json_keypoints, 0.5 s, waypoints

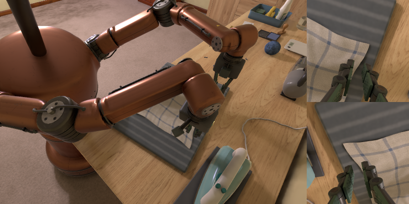R 747 225 846, -6 27 -96, -99 -15 2, 19. L 708 463 842, -1 0 -100, 98 19 -1, 19. Camera 857 -129 1392, -43 49 -76, 73 68 3
{"right": {"points": [753.6, 193.0, 961.0, 766.1, 228.0, 845.2, 727.2, 222.1, 845.9]}, "left": {"points": [709.2, 463.0, 962.3, 726.8, 466.9, 842.0, 688.2, 459.5, 842.6]}}

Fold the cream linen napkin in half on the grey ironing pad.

{"right": {"points": [756.6, 197.0, 915.6, 770.4, 232.5, 800.1, 731.6, 225.8, 800.1]}, "left": {"points": [709.9, 462.6, 918.4, 729.0, 466.0, 798.3, 690.3, 459.0, 798.5]}}
